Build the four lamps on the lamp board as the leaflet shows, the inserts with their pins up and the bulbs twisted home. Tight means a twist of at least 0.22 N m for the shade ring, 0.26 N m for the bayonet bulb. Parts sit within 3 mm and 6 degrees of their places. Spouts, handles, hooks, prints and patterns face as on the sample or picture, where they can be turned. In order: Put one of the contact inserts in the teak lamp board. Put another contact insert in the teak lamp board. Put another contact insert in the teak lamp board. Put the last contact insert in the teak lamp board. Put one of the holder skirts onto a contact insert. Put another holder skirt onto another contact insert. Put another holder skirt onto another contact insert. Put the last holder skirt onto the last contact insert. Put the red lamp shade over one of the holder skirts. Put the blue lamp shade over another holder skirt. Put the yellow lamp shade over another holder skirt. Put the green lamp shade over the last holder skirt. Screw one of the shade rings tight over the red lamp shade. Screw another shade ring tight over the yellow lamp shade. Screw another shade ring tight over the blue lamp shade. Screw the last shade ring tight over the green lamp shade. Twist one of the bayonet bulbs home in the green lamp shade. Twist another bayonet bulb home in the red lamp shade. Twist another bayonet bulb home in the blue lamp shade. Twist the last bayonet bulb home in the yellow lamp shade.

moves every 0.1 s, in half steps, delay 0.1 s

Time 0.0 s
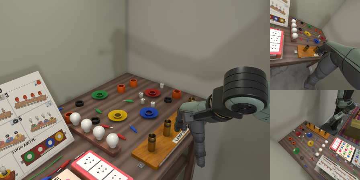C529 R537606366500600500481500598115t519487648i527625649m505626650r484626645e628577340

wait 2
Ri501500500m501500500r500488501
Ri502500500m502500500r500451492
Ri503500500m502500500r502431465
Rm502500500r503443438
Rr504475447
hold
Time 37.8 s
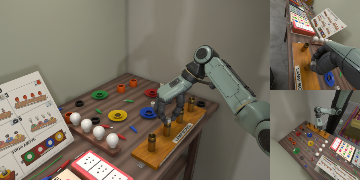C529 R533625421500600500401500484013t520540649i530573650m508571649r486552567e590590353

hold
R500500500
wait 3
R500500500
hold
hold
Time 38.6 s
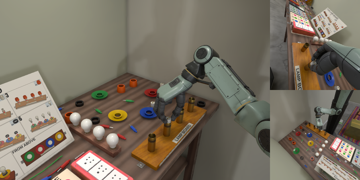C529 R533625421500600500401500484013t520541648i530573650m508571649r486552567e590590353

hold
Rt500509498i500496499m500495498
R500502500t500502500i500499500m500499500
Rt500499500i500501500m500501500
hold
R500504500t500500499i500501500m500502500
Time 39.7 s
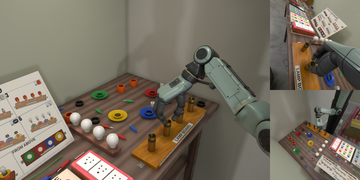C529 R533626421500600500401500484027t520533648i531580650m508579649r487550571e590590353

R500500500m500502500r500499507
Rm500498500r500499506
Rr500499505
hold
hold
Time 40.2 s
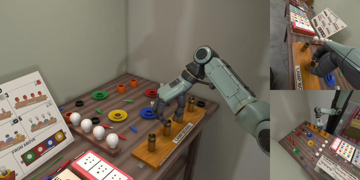C529 R533626421500600500401500484028t520532648i531579650m508580650r487549579e590590353

R496486518500506500500t500498500i500503500m500502500
R493476542500512500500
R489488567500514500500
R487506585500516500500
R486514593500520500500
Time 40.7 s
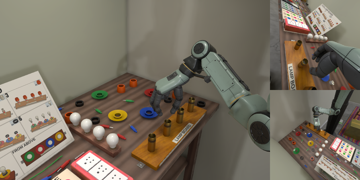C529 R530624435500600500400500495033t519530648i531582650m508582650r487549579e587589363

R484516595500520500500
R484518593502520500500
R486518593502520500500
R486518595502520500500
R484520593502520500500
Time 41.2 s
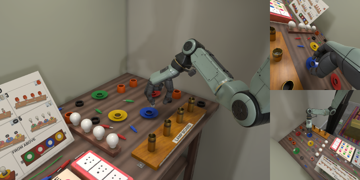C529 R526629461500600499401501514033t519530648i531582650m508582650r487549579e581584382

R485522585504518500500
R488526575504516500500
R492530551502512500500
R497530528502510500500
R499520510
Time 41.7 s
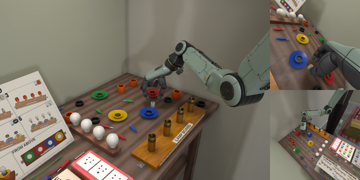C529 R523636479501600499404501527033t519530648i531582650m508582650r487549579e578578394

R500508502
hold
hold
hold
R500514500
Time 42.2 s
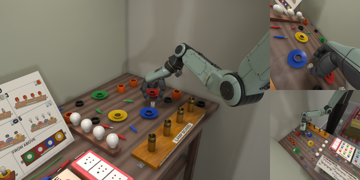C529 R523637479500600500404500527033t519530648i531582650m508582650r487549579e578578393

R500526500
R502528498
R502522500
R500514500
hold
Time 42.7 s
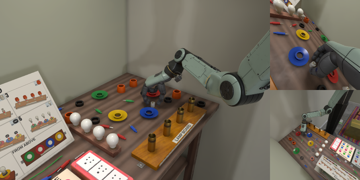C529 R523643479500600500404500528033t519530648i531582650m508582650r487549579e578578394

hold
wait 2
R500502500t500503500i500497500m500497500
R500504500t500505500i500496500m500495500
Ri500496500m500495500
R500500500t500504500i500496500m500495500
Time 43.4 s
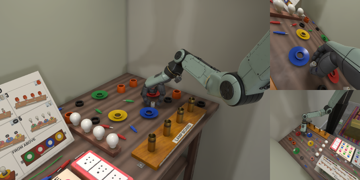C529 R523644479500600500404500527026t519534648i531579650m508578650r487549579e578578394

Rt500503500i500496500m500495500
Rt500503500i500496500m500495500
Rt500504500i500496500m500495500
Rt500501500i500496500m500499500
Rt500499500i500496500
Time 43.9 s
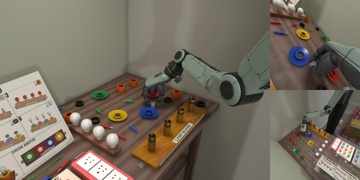C529 R523644479500600500404500527016t520538649i531573650m508572650r487549579e578578394

Ri500495500m500501499
Rt500504499i500500499m500498499
Rt501510498i499499499m500496499r500500498
R500496498500502500500t501508498r500500496
R505472492500506500500t500507498i499497499
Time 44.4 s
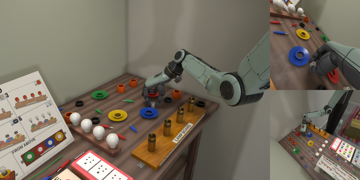C529 R523644479500600500404500528014t520539648i530572650m508572650r487549578e578578393

R512448485500510500500t500507498i500496499m500495498r500500497
R524444466500514500500t500508498i500495499m500494498r500500497
R534448449500514500500t500510498r500500497
R543454436500516500500t500511497i499495498m500494497r500501497
R548456427498518500500t501512497r500501497
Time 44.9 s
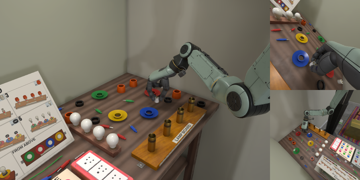C529 R529630471500600501408500539013t520539649i531571650m508572650r487549573e583585379

R553460423498518500500m499494497r500501497
R555460423498518500500r500501497
R553462423498516500500
R550468427498516498500r500501498
R541486442498514498500
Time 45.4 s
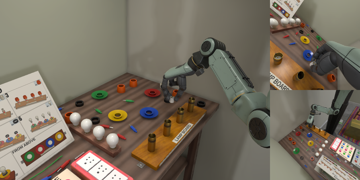C529 R544619450499600501416499554013t520539649i531571649m508571649r487550568e590590355

R526508463498510500500
R514516481
R505510494498502500500
hold
R500502498498500498500
